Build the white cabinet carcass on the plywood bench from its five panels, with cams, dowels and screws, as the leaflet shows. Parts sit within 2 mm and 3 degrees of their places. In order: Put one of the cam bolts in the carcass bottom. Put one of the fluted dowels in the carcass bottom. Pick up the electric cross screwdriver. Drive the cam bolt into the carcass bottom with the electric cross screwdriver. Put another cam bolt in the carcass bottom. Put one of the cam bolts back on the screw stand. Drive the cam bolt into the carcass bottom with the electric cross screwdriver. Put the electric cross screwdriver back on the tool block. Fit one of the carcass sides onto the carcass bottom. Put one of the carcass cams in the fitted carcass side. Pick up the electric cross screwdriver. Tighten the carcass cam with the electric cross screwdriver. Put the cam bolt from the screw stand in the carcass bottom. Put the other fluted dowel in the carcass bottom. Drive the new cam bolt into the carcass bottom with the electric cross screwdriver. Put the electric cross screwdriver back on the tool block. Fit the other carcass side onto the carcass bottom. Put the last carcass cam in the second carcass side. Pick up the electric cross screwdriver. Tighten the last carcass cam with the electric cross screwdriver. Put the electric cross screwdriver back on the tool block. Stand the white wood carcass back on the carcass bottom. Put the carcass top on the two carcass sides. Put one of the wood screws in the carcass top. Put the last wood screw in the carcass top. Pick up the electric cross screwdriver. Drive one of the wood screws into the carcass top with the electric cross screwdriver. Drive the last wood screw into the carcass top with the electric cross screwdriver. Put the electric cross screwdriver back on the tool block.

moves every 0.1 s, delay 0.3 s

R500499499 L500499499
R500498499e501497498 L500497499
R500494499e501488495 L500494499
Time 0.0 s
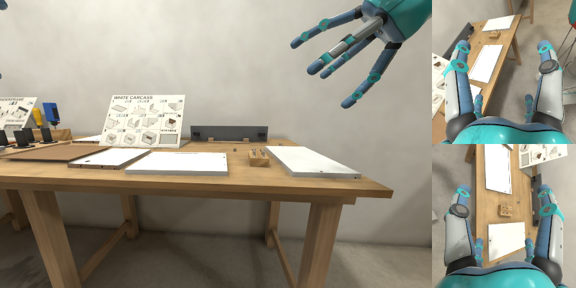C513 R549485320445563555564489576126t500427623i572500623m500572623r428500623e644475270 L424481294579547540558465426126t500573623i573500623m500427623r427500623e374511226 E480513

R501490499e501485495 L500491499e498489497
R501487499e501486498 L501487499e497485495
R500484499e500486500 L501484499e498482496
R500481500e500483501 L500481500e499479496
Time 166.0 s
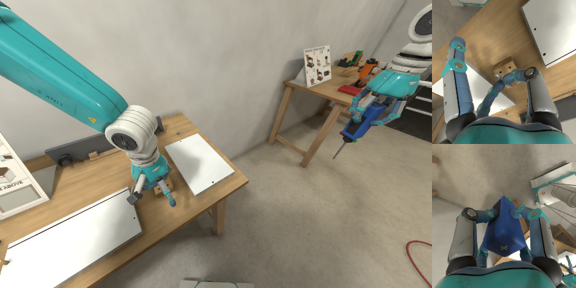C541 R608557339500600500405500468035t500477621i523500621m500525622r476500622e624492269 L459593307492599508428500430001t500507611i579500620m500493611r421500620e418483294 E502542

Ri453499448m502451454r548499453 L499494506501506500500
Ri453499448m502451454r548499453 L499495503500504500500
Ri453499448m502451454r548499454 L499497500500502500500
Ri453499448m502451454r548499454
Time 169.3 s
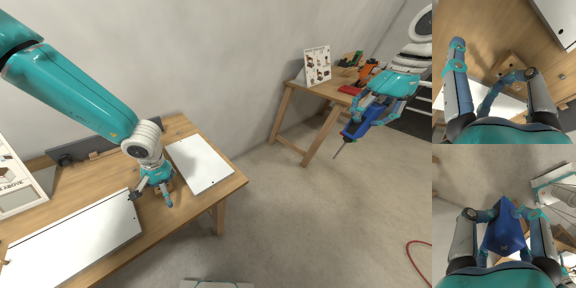C541 R608557339500600500405500468035t500477621i523500621m500525622r476500622e624492269 L458606314493599511414500449001t500507611i579500620m500492611r421500620e424492293 E502542

Ri453499448m502451454r548499453 L500509497501502500500
Ri453499448m502451454r548499453 L500508498
Ri453499448m502451454r548499453 L500505499
Ri453499448m502451454r548499453
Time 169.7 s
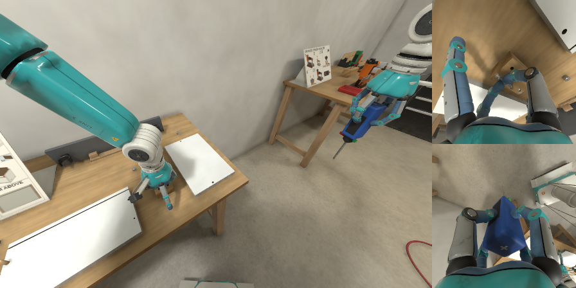C541 R608557339500600500405500468035t500477621i523500621m500525622r476500622e624492269 L458609313493599511413499451001t500507611i579500620m500492611r421500620e425494292 E502542

Ri453499448m502451454r548499453 L499499499
Ri453499448m502451454r548499453
Ri453499448m502451454r548499453
Ri453499448m502451454r548499453 L500500499
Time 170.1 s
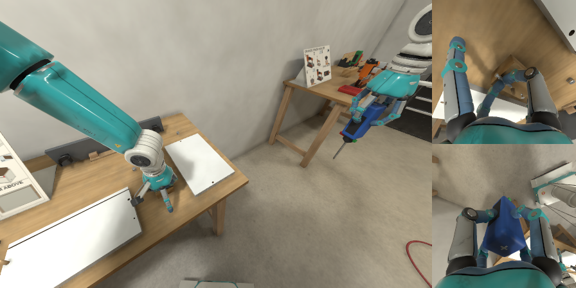C541 R608557339500600500405500468035t500477621i523500621m500525622r476500622e624492269 L458612313494599512412500452001t500507611i579500620m500492611r421500620e426497291 E502542

Ri453499448m502451454r548499453 L500502499
Ri453499448m502451454r548499453 L500504499
Ri453499448m502451454r548499453 L500504498
Ri453499448m502451454r548499453 L500503498
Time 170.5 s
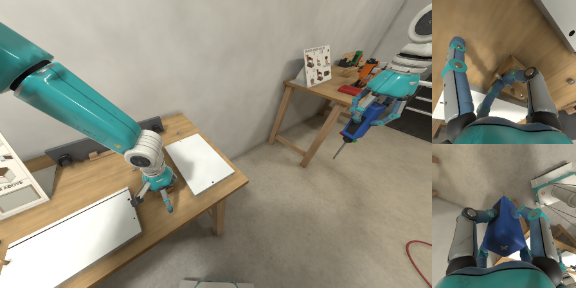C541 R608557339500600500405500468035t500477621i523500621m500525622r476500622e624492269 L458612313493599512412500452001t500507611i579500620m500492611r421500620e426497291 E502542

Ri453499448m502451454r548499453
Ri453499448m502451454r548499453
Ri453499448m502451454r548499453
Ri453499448m502451454r548499453
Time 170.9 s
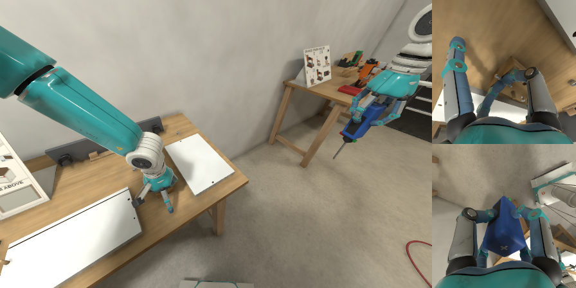C541 R608557339500600500405500468035t500477621i523500621m500525622r476500622e624492269 L458613313493599512412500452001t500506610i579500620m500492611r421500620e426498291 E502542

Ri453499448m502451454r548499453 L500501498
Ri453499448m502451454r548499453 L500499498
Ri453499448m502451454r548499453 L500498497
Ri453499448m502451454r548499453 L501500497
Ri453499448m502451454r548499453
Ri453499448m502451454r548499453
Ri453499448m502451454r548499453 L500501498
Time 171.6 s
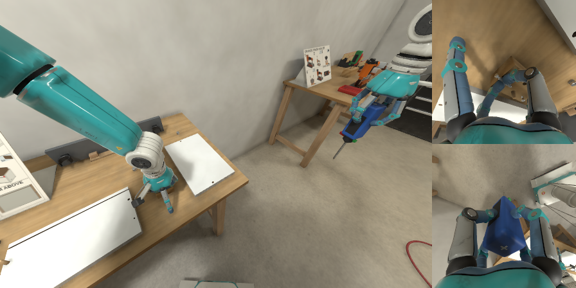C541 R608557339500600500405500468035t500477621i523500621m500525622r476500622e624492269 L458613313494599512412500452001t500506611i579500620m500492611r421500620e426498291 E502542

Ri453499448m502451454r548499453
Ri453499448m502451454r548499453
Ri453499448m502451454r548499453 Lt500498498m500503498
Ri453499448m502451454r548499453 Lt500499500m500501500
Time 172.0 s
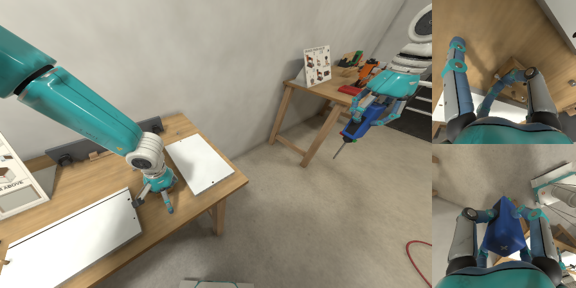C541 R608557339500600500405500468035t500477621i523500621m500525622r476500622e624492269 L458613313493599512412500452001t500506610i579500620m500492611r421500620e426498291 E502542

Ri453499448m502451454r548499453 Lt500501500m500499500
Ri453499448m502451454r548499453 Lt500503500m500497500
Ri453499448m502451454r548499453 Lt500504500m500496500
Ri453499448m502451454r548499453 Lt500506501i502500499m500494501r498500499
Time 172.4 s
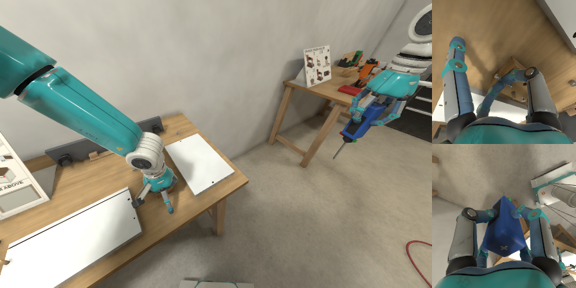C541 R608557339500600500405500468035t500477621i523500621m500525622r476500622e624492269 L458613313493599512412500452001t500507610i579500620m500492611r421500620e426498291 E502542

Ri453499448m502451454r548499453 Lt500507501i509500494m500493501r491500494
Ri453499448m502451454r548499453 Lt500507502i511500493m500492502r489500493
Ri453499448m502451454r548499453 L500499499t500506502i511500492r489500493
Ri453499448m502451454r548499453 Lt500505502i509500493m500495502r492500494
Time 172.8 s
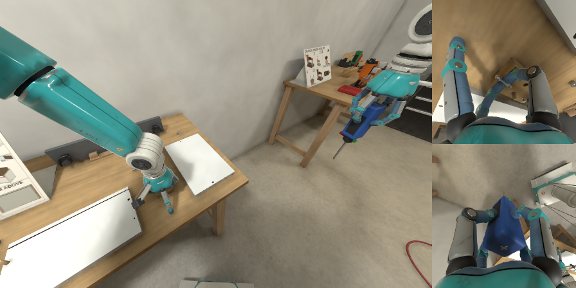C541 R608557339500600500405500468035t500477621i523500621m500525622r476500622e624492269 L458614313494599512412500452006t500510610i580500620m500490609r420500620e426499291 E502542

Ri453499448m502451454r548499453 Li507500494m500496502r493500494
Ri453499448m502451454r548499453 Lt500499500i504500497m500501500r497500497
Ri453499448m502451454r548499453 Lt500496499i498500502m500505498r499500499
Ri453499448m502451454r548499453 Li495500504r502500501
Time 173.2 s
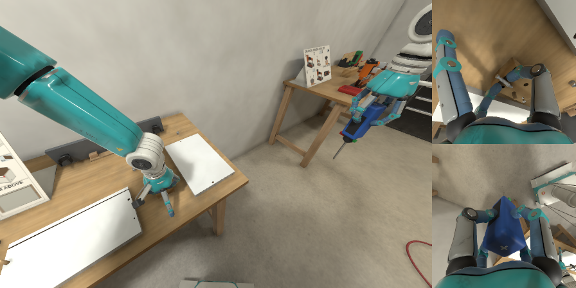C541 R608557339500600500405500468035t500477621i523500621m500525622r476500622e624492269 L458614313494599512412500452017t500515610i591500612m500485610r407500612e426498291 E502542

Ri453499448m501451454r548499453 Lr503500502
Ri453499448m501451454r548499453 L500498499t500502502i499500500m500498502r499500499
Ri453499448m501451454r548499453 L500495499i505500496r491500492
Ri453499448m501451454r548499453 L500492499t500503503
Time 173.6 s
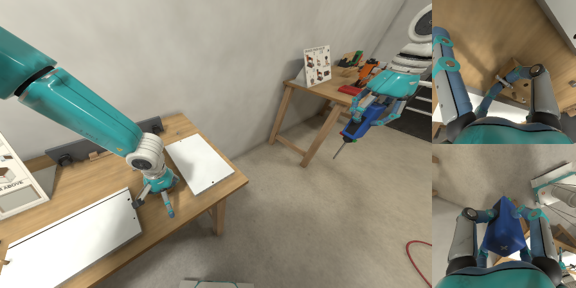C541 R608557339500600500405500468035t500477621i523500621m500525622r476500622e624492269 L458614312493599512412500452012t500513609i593500611m500487609r409500613e426499291 E502542

Ri453499448m501451454r548499453 L500488500t500501501i504500497
Ri453499448m501451454r548499453 L500484499
Ri453499448m501451454r548499453 L500477499i501500499r497500497
Ri453499448m501451454r548499453 L500474499r497500497
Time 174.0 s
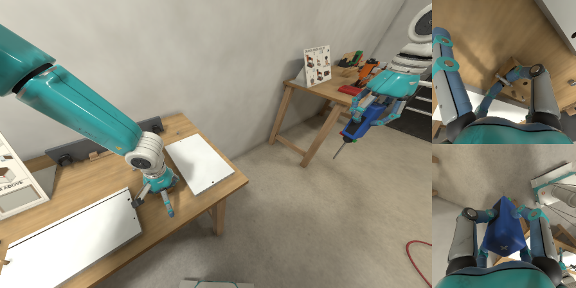C541 R608557339500600500405500468035t500477621i523500621m500525622r476500622e624492269 L458612313493599512412500452015t500515611i595500610m500486610r409500613e426497291 E502542

Ri453499448m501451454r548499453 L500475499
Ri453499448m501451454r548499453 L500480499
Ri453499448m501451454r548499453 L499488499
Ri453499448m501451454r548499453
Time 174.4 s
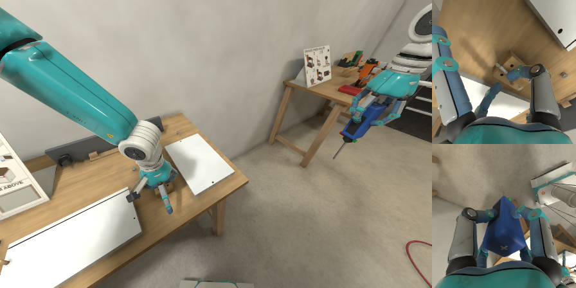C541 R608557339500600500405500468035t500477621i523500621m500525622r476500622e624492269 L458604313494599512412500452016t500515612i596500609m500486611r407500611e424490294 E502542

Ri453499448m501451454r548499453
Ri453499448m501451454r548499453 L500499499
Ri453499448m501451454r548499453 Lm500499501r498500498
Ri453499448m501451454r548499453 Lt500508507i495500504m500492506r501500501
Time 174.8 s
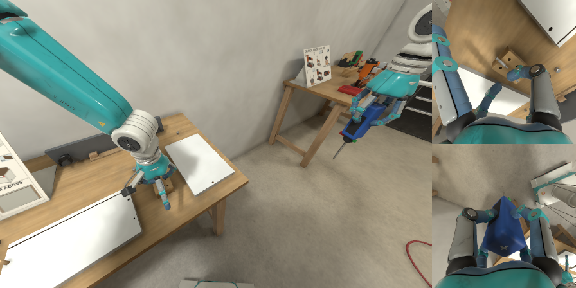C541 R608557339500600500405500468035t500477621i523500621m500525622r476500622e624492269 L458599313493599512412500452016t500515611i596500608m500486611r407500611e422485295 E502542

Ri453499448m501451454r548499453 Lt500526513i488500509m500471514r509500506
Ri453499448m501451454r548499453 Lt500544513i482500512m500452513r516500509
Ri453499448m501451454r548499453 Lt500542506i482500511m500452506r516500509
Ri453499448m501451454r548499453 Lt500531499i486500508m500469499r512500506
Ri453499448m501451454r548499453 Lt500517497m500486497
Ri453499448m501451454r548499453 Lm500493498
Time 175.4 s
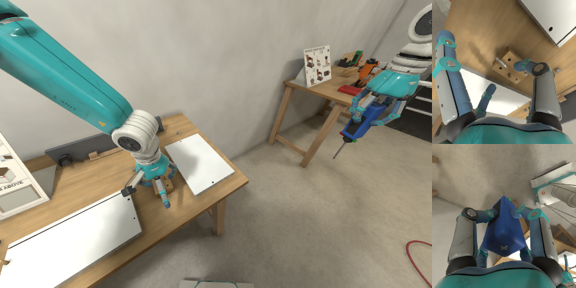C541 R608557339500600500405500468035t500477621i523500621m500525622r476500622e624492269 L458599313493599512412500452064t500539625i587500616m500461625r415500617e422485295 E502542

Ri453499448m501451454r548499453 Lt500504499m500495499
Ri453499448m501451454r548499453 Lt500502499i499500500
Ri453499448m501451454r548499453 Lt500501500 B500500502
Ri453499448m501451454r548499453 B500500507
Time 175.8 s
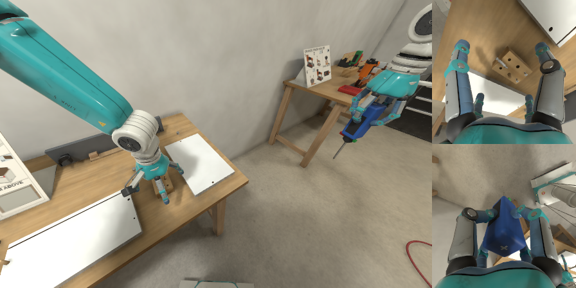C541 R608557339500600500405500468035t500477621i523500621m500525622r476500622e624492269 L458599313493599512412500452126t500571624i574500623m500431624r427500623e422485295 E502542

Ri453499448m501451454r548499453 B500500514
Ri453499448m501451454r548499453 B499500521
R499497499i453499448m501451454r548499453 B499501527
Ri453499448m501451454r548499453 B499502532
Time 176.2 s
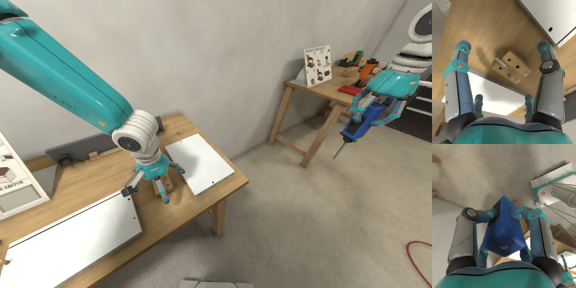C541 R608557339500600500405500468035t500477621i523500621m500525622r476500622e624492269 L458599313493599512412500452126t500573623i572500623m500427623r427500623e422485294 E502542

Ri453499448m501451454r548499453 L499499499 B499503537
R499498500i453499448m501451454r548499453 B499504541
Ri453499448m501451454r548499453 B499506546
Ri453499448m501451454r548499453 B499507550
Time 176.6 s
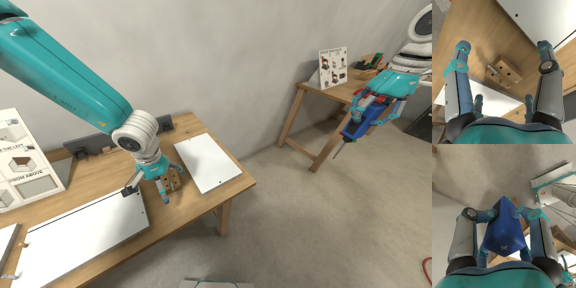C541 R608557339500600501405500468035t500477621i523500621m500525622r476500622e624492269 L458599313493599512412500452126t500572623i573500623m500427623r427500623e422485295 E502542

Ri453499448m501451454r548499453 B499509555
Ri453499448m501451454r548499453 B498511558
R498498500i453499448m501451454r548499453 L499499500 B497513561
Ri453499448m501451454r548499453 B496515565
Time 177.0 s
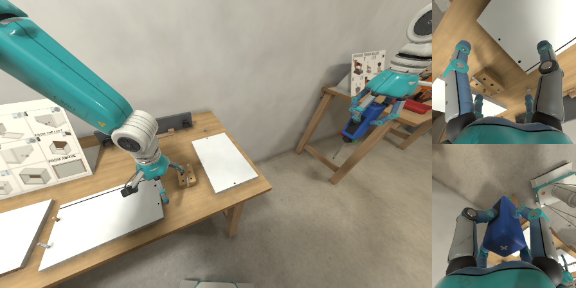C541 R608557339500600500405500468035t500477621i523500621m500525622r476500622e624492269 L458599313493599512412500452126t500572623i573500623m500427623r427500623e422485295 E502542

R499497500i453499448m501451454r548499453 B496518568
Ri453499448m501451454r548498453 L499499499 B496521571
Ri453499448m501451454r548498453 B495523572
Ri453499448m501451454r548498453 B495526574
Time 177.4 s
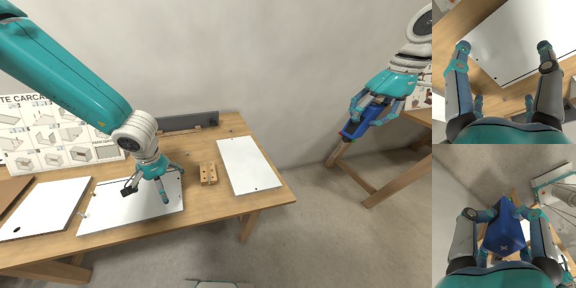C541 R607557339500600500405500468035t500477621i523500621m500525622r476500622e624492269 L458599313493599512412500452126t500572623i573500623m500427623r427500623e422485295 E502542

R500497498i453499448m501451454r548498453 B495529578
Ri453499448m501451454r548498453 B495532578
Ri453499448m501451454r548498453 B495535581
R499498499i453499448m501451454r548498453 L499498499 B496538587
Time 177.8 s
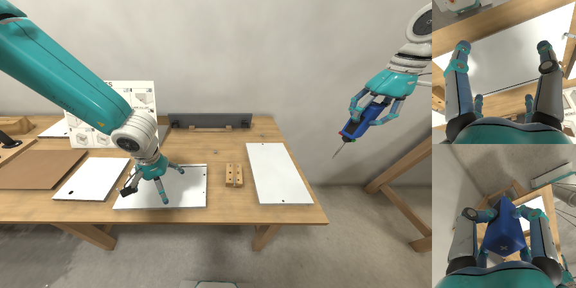C541 R607557340500600500405500468035t500477621i523500621m500525622r476500622e624492269 L457599312493599512412500452126t500572623i573500623m500427623r427500623e422485295 E502542

Ri453499448m501451454r548498453 B498541587
R498497500i453499448m501451454r548498453 B500544587
Ri453499448m501451454r548498453 B503547583
Ri453499448m501451454r548498453 B505550578
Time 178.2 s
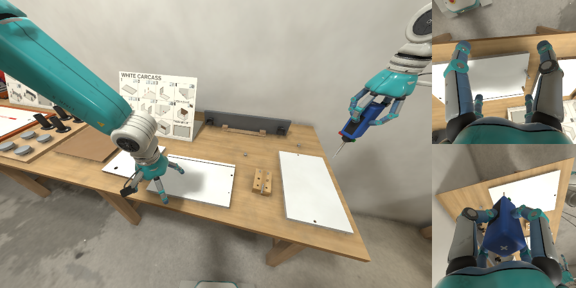C541 R607557340500600500405500468035t500477621i523500621m500525622r476500622e624492269 L457599313493599512412500452126t500572623i573500623m500427623r427500623e422485295 E502542

R500498500i453499448m501451454r548498453 B506553564
Ri453499448m501451454r548498453 B505556557
Ri453499448m501451454r548498453 B505559554
Ri453499448m501451454r548498453 B505562551
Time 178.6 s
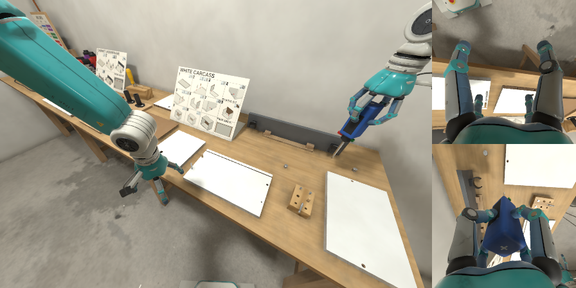C541 R607557340500600500405500468035t500477621i523500621m500525622r476500622e624492270 L457599312493599512412500452126t500572623i573500623m500427623r427500623e422485295 E502542

Ri453499448m501451454r548498453 B504564550
Ri453499448m501451454r548498453 B503567547
Ri453499448m501451454r548498453 B503569543
Ri453499448m501451454r548498453 B503572538
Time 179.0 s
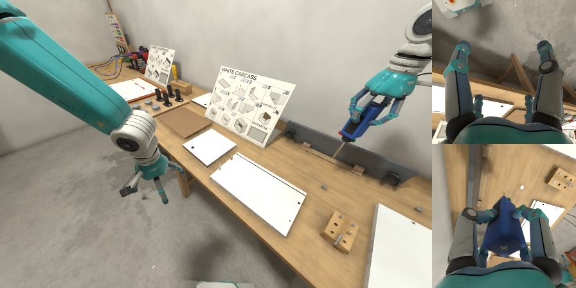C541 R607557340500600500405500468035t500477621i523500621m500525622r476500622e624492270 L457599313493599512412500453126t500572623i573500623m500427623r427500623e422485295 E502542

R500498499i453499448m501451454r548498453 B503574535
Ri453499448m501451454r548498453 B502576532
Ri453499448m501451454r548498453 L500499500 B501578526
Ri453499448m501451454r548498453 B501580520
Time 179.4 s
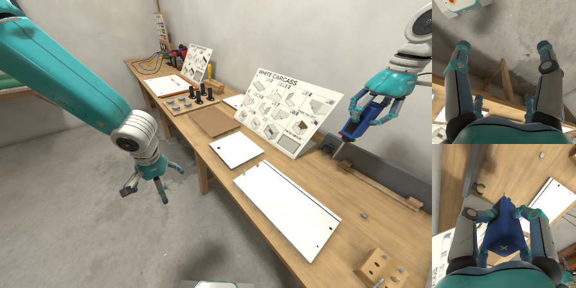C541 R607557340500600500405500468035t500477621i523500621m500525622r476500622e624492270 L457599313493599512412500453126t500572623i573500623m500427623r427500623e422485295 E502542

Ri453499448m501451454r548498453 B501582516
Ri453499448m501451454r548498453 B500583511
Ri453499448m501451454r548498453 B500585506
Ri453499448m501451454r548498453 B499586500
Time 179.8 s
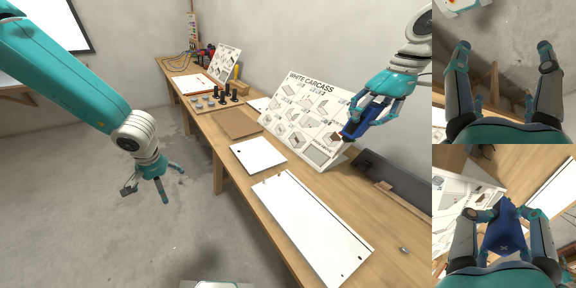C541 R607557339500600500405500468035t500477621i523500621m500525622r476500622e624492269 L457599313493599512412500452126t500572623i573500623m500427623r427500623e422485295 E502542

R500497497i453499448m501451454r548498453 B499587494
Ri453499448m501451454r548498453 L502497498500500500500 B497587497
R498496499i453499448m501451454r548498453
Ri453499448m501451454r548498453
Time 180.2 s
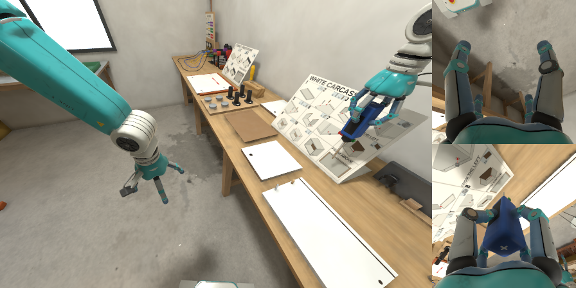C542 R606557339500600500405500468035t500477621i523500621m500525622r476500622e624492269 L457599312493599512412500452126t500572623i573500623m500427623r427500623e422485294 E502542

Ri453499448m501451454r548498453
R497497501i453499448m501451454r548498453 L497500499
Ri453499448m501451454r548498453 L497500501
Ri453499448m501451454r548498453
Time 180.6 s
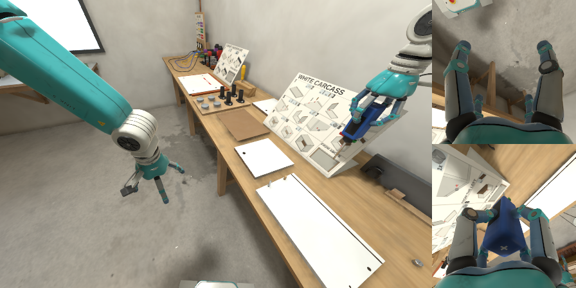C541 R607557339500600500405500468035t500477621i523500621m500525622r476500622e624492269 L457598313493599512412500452126t500572623i573500623m500427623r427500623e422485295 E502542

Ri453499448m501451454r548498453
R505497492i453499448m501451454r548498453
R495495498i453499448m501451454r548498453
R495497503i453499448m501451454r548498453
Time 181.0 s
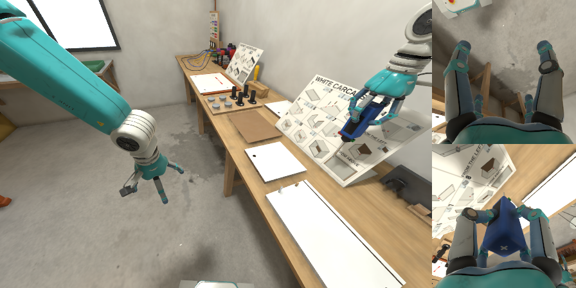C542 R606557339500600500405500468035t500477621i523500621m500525622r476500622e624492268 L457599312494599511412500452126t500572623i573500623m500427623r427500623e422485293 E502542

R497499503i453499448m501451454r548498453 L499501502 B500500496
R498497492500499500500i453499448m501451454r548498453 L504499501500501500500
R498495476500497500500i453499448m501451454r548498453 L509495499501502501500
R473491483501491501500i453499449m501451454r548498453 L504498497500501500500
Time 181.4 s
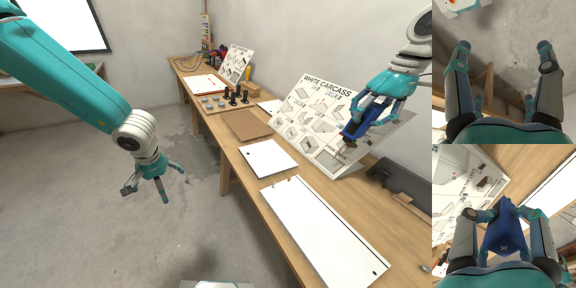C541 R607557339500600501405500468035t500477621i523500621m500525622r476500622e624492269 L457599313493599512412500452126t500572623i573500623m500427623r427500623e422485295 E502542

R451490486500487499500i453499448m501451454r548498453 L492500499500498499500
R444488482500485500500i453499448m501451454r548498453 L492500497
R452488475499486500500i453499448m501451454r548498453
R456489472499486500500i453499448m501451454r548498453 L503497497
